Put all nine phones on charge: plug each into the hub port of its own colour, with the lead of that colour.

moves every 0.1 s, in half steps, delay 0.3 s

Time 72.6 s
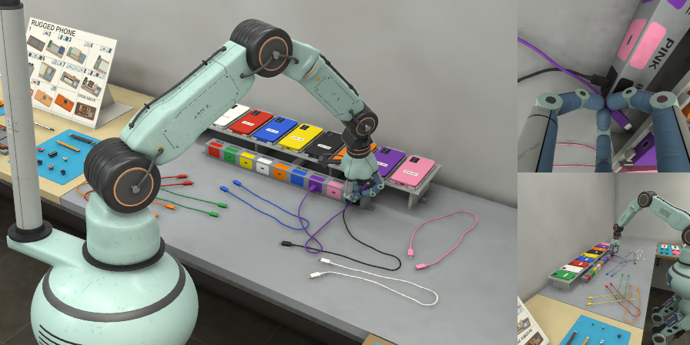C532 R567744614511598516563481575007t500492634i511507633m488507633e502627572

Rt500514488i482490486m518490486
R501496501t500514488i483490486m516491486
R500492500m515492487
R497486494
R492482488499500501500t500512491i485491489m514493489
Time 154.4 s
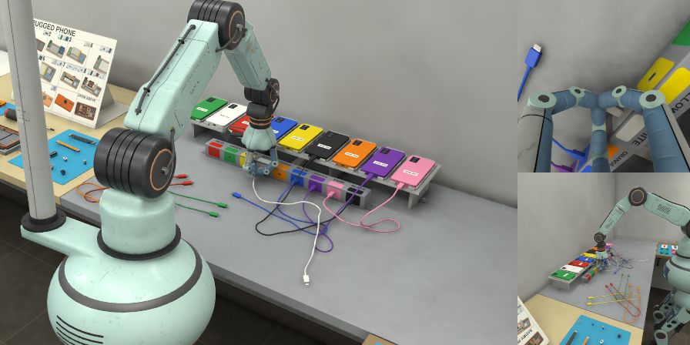C532 R500750652495600495555507583004t500486633i507497633m493497633e478624601

hold
R504496504
R497496497i493502497m507502497
R497498497t500504497i496503497m504503497
Rt500501499i501506499m499506499
Rt500499499i506507499m494507499
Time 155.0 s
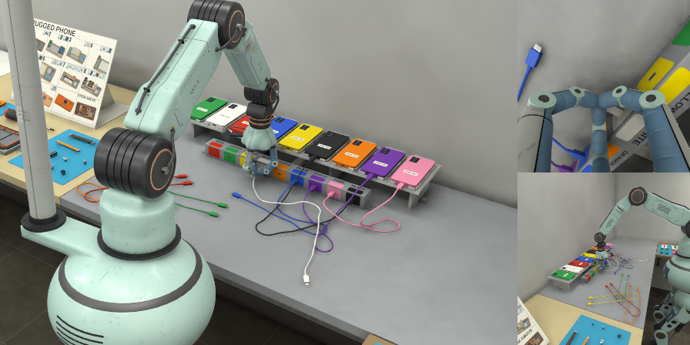C532 R500750651495600496555506583003t500486633i507498633m493498633e478624601

Ri506507500m494507500
Rt500498500i505507500m495507500
Ri503507501m497507501
Rm499506501
Ri502505501
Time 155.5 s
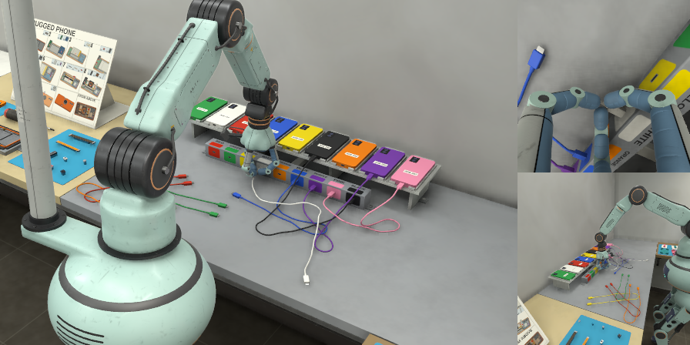C532 R500750651496600496555506583010t500486632i512504632m488504632e478623600

Ri501504501m499505501
Ri501504501
hold
Rm500504502
Ri500503502
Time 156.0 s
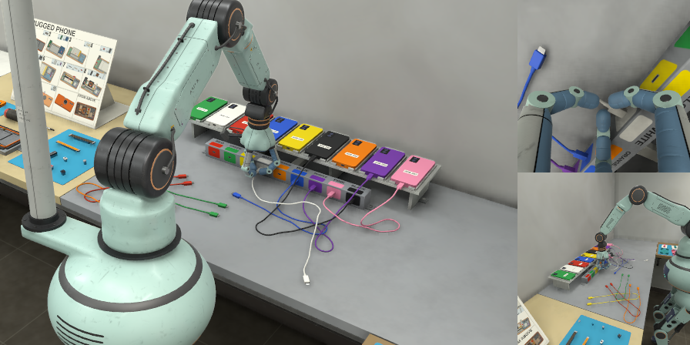C532 R499750651496600496555506583014t500485632i513507632m487507632e478623600

R503494506
R501484504
R496472501500504500500
R485460495500510500500m501502500
R469430487499520499500i500498499m501498499
R457412486499528499500t500499500i501498499m499498499
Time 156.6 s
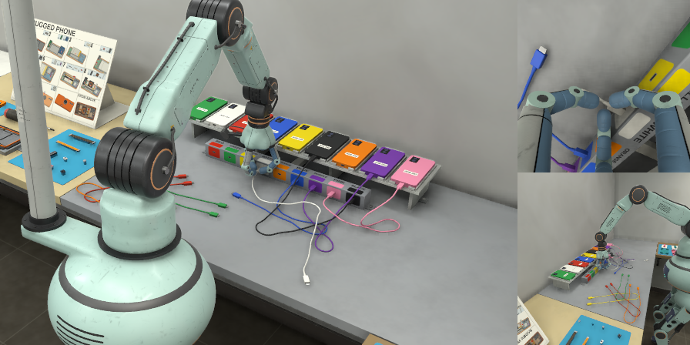C532 R499748651496600496555505583015t500485632i513509633m486509633e477621600

R435428497500534497500m499498499
R417464511500538497500
R403500510499542496500
R395526504500542497500
R392536498501540499500
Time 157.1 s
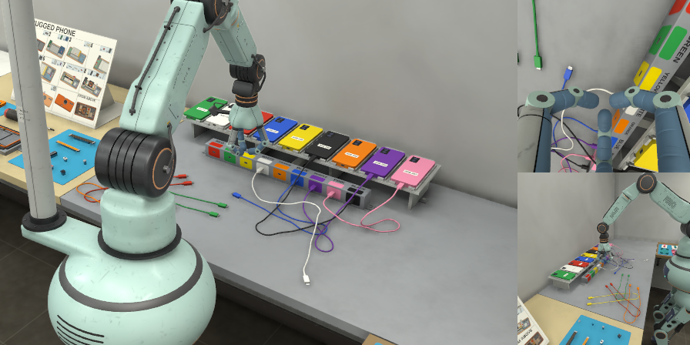C532 R489731649497600498572504570016t500485632i513508633m487509633e469607593

R393536496500540497500
R395534496500540497500
R404532496501538499500
R431524496503530500500
R460514498503518500500
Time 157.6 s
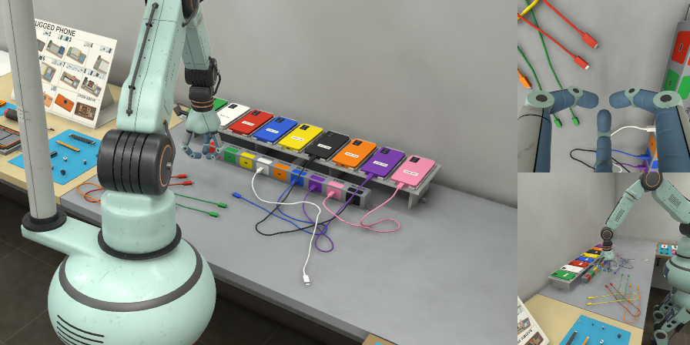C532 R461736650499600499593501537016t500484632i514508633m486508633e455606596

R480506499500508500500
hold
hold
hold
R495524510501490501500
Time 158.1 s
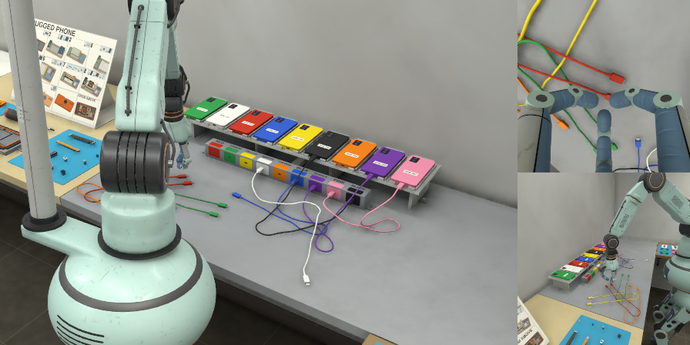C532 R444742650501600500599499515016t500484632i514508633m486508633e445608599

R488546519501480501500
R488554519500476500500
R494554511500476500500
R498542504501484501500
R500526503
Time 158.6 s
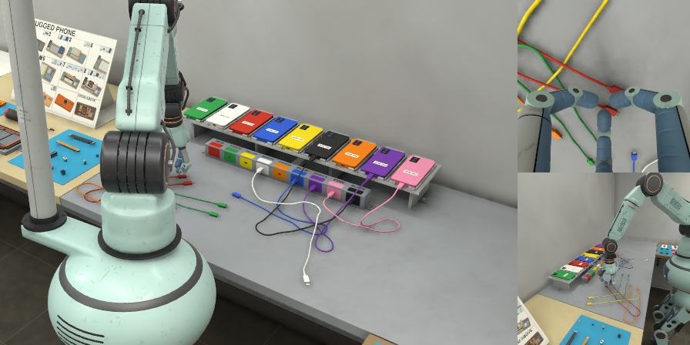C532 R442748652500600500597500524016t500484632i514508633m486508633e445613602

hold
R500512500t500504501i496497500m503498501
Rm502498501
Ri496497500m502498501
Ri495497500m502498501
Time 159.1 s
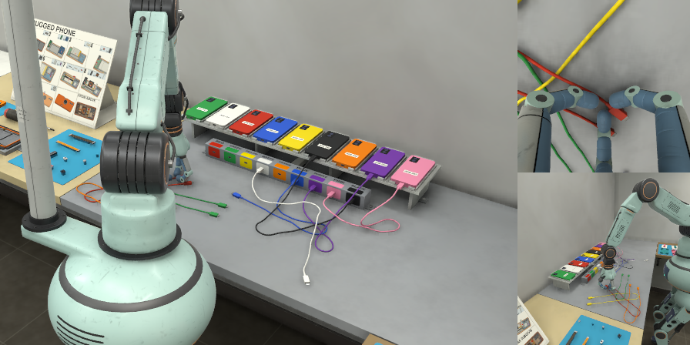C532 R442755653500600500594500533015t500485632i514508633m487508631e444619607

Rt500498501i495498500m502498502
Ri499500500
Rt500501500i496498497m501499499
Rt500507497i489494492m508496493
Rt500505499i492496495m505497495
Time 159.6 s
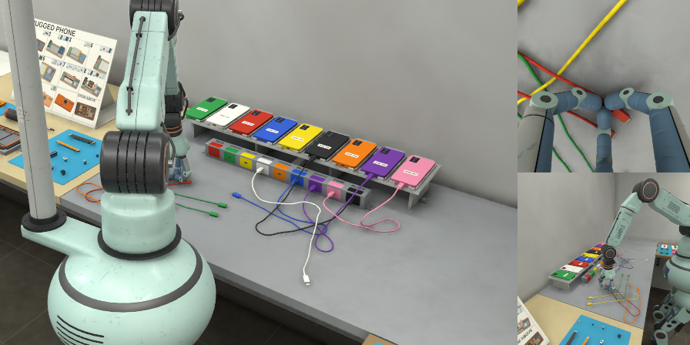C532 R442755654500600500594500534005t500488631i509505633m492505632e444619607

Rt500502501i496497498m502499499
R501506499
R501500499
R501490499m503500498
R503482500t500502500i496497497m503500498
